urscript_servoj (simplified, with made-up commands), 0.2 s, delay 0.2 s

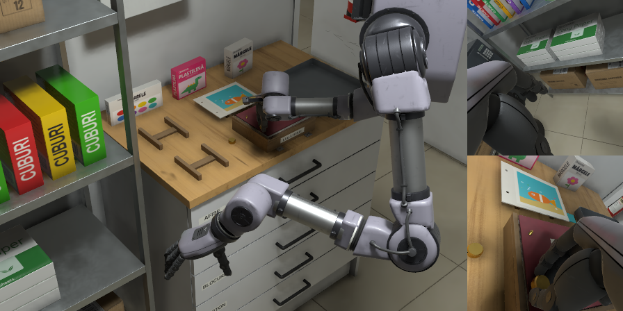R joints -11 1 94 -36 -74 80, 357 -373 72, -1 0 -100, 30 -95 0, 15, tips 16 31 124, 22 60 126, 5 60 125, -11 40 60, -27 37 54. L joints -20 23 123 14 -65 14, 381 348 179, 0 0 -100, -100 0 0, 96, tips 15 12 123, 26 -105 124, 5 -106 125, -16 -106 122, -40 -102 103. Torso joints 781. Base. Camera 112 1356 1239, 15 -79 -59, -98 -19 0
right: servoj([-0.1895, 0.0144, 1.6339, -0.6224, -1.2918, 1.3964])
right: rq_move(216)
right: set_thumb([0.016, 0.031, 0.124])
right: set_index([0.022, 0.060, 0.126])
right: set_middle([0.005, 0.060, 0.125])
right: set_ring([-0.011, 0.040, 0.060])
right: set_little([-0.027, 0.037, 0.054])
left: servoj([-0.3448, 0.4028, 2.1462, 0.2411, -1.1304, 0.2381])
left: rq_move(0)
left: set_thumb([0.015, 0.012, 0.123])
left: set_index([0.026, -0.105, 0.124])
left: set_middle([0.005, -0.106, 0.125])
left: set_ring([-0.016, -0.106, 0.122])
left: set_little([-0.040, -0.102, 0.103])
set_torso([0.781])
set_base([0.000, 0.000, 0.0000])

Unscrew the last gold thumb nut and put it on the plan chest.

right: servoj([-0.3767, 0.2296, 1.8106, -0.1025, -0.8543, 0.5466])
right: rq_move(255)
right: set_thumb([0.016, 0.041, 0.122])
right: set_index([0.022, 0.054, 0.124])
right: set_middle([0.005, 0.055, 0.123])
right: set_ring([-0.011, 0.041, 0.057])
right: set_little([-0.027, 0.038, 0.052])
left: servoj([-0.3458, 0.4022, 2.1470, 0.2395, -1.1298, 0.2382])
